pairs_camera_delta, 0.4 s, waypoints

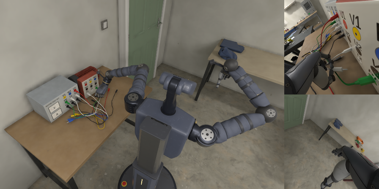R 521 -87 1189, -7 73 68, 49 -57 66, 96, tips 15 -12 123, 21 106 124, 4 106 125, -13 107 122, -28 104 102. L -368 19 1522, -20 67 71, 47 -57 67, 0, tips 16 -38 107, 23 -52 108, 7 -44 65, -10 -42 58, -22 -41 53. Base. Camera 1107, 7 -73 -68

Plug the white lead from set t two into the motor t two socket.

R: position x=+0 y=+0 z=+0 thumb thumb_x=+0 thumb_y=+0 thumb_z=+0 | L: position x=+1 y=+0 z=+0 rotation rx=+0.1 ry=+0.1 rz=-0.1 thumb thumb_x=+2 thumb_y=-8 thumb_z=-4 index index_x=-3 index_y=+6 index_z=-3 middle middle_x=+0 middle_y=+0 middle_z=-1 ring ring_x=+0 ring_y=+0 ring_z=-1 little little_x=+0 little_y=+0 little_z=+0 | base forward=+0 left=+0 turn_left=+0.0
